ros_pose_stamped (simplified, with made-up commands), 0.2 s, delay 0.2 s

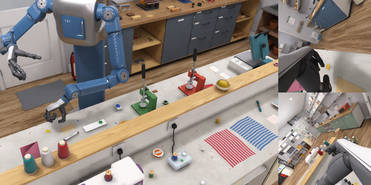R 685 -79 518, 9 96 -26, 98 -14 -17, 136, tips 21 -16 175, 30 148 177, 6 149 178, -18 150 173, -40 147 146. L 693 25 59, 40 9 -91, -18 98 2, 19, tips 24 -38 155, 24 -95 156, 9 -62 106, -14 -57 94, -30 -55 84. Camera 2002 789 1486, -78 -11 -61, -19 98 7
right_pose: {position: {x: 0.6851, y: -0.0786, z: 0.5185}, orientation: {x: -0.630, y: -0.480, z: -0.414, w: 0.448}}
right_gripper: {position: 0.1363}
right_thumb: {thumb_x: 0.0213, thumb_y: -0.0155, thumb_z: 0.1753}
right_index: {index_x: 0.0299, index_y: 0.1484, index_z: 0.1770}
right_middle: {middle_x: 0.0056, middle_y: 0.1492, middle_z: 0.1779}
right_ring: {ring_x: -0.0178, ring_y: 0.1497, ring_z: 0.1727}
right_little: {little_x: -0.0399, little_y: 0.1470, little_z: 0.1459}
left_pose: {position: {x: 0.6927, y: 0.0253, z: 0.0595}, orientation: {x: -0.086, y: 0.974, z: 0.028, w: 0.209}}
left_gripper: {position: 0.0191}
left_thumb: {thumb_x: 0.0238, thumb_y: -0.0382, thumb_z: 0.1547}
left_index: {index_x: 0.0244, index_y: -0.0951, index_z: 0.1563}
left_middle: {middle_x: 0.0089, middle_y: -0.0621, middle_z: 0.1057}
left_ring: {ring_x: -0.0140, ring_y: -0.0569, ring_z: 0.0937}
left_little: {little_x: -0.0301, little_y: -0.0553, little_z: 0.0845}

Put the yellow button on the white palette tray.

right_pose: {position: {x: 0.6850, y: -0.0786, z: 0.5188}, orientation: {x: -0.630, y: -0.481, z: -0.414, w: 0.448}}
right_thumb: {thumb_x: 0.0212, thumb_y: -0.0155, thumb_z: 0.1753}
left_pose: {position: {x: 0.7160, y: -0.0156, z: 0.0328}, orientation: {x: -0.063, y: 0.975, z: 0.018, w: 0.212}}
left_thumb: {thumb_x: 0.0241, thumb_y: -0.0387, thumb_z: 0.1548}
left_index: {index_x: 0.0241, index_y: -0.0945, index_z: 0.1565}
left_middle: {middle_x: 0.0088, middle_y: -0.0621, middle_z: 0.1058}
left_ring: {ring_x: -0.0142, ring_y: -0.0568, ring_z: 0.0933}
left_little: {little_x: -0.0303, little_y: -0.0557, little_z: 0.0841}
